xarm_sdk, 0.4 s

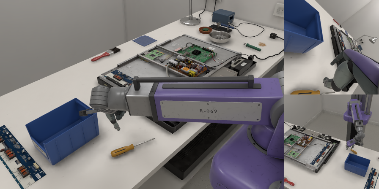R 563 165 902, -19 -15 -97, 72 -70 -3, 25, tips 15 17 122, 16 77 123, 6 36 87, -9 31 78, -18 32 70. Camera -45 626 1596, 57 -56 -59, -71 -70 -2
arm.set_servo_cartesian([562.5, 165.0, 901.7, -178.3, 13.9, 46.3])
arm.set_gripper_position(228)
arm.move_thumb(15.3, 17.0, 121.8)
arm.move_index(15.5, 77.5, 122.8)
arm.move_middle(6.4, 36.3, 87.1)
arm.move_ring(-8.5, 31.0, 78.0)
arm.move_little(-17.9, 31.8, 70.0)

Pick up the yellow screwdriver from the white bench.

arm.set_servo_cartesian([534.2, 215.1, 897.0, -179.4, 14.6, 63.5])
arm.set_gripper_position(224)
arm.move_thumb(15.2, 17.2, 122.3)
arm.move_index(15.4, 77.8, 122.8)
arm.move_middle(6.3, 36.5, 87.1)
arm.move_ring(-8.6, 31.0, 77.6)
arm.move_little(-17.4, 32.0, 70.5)
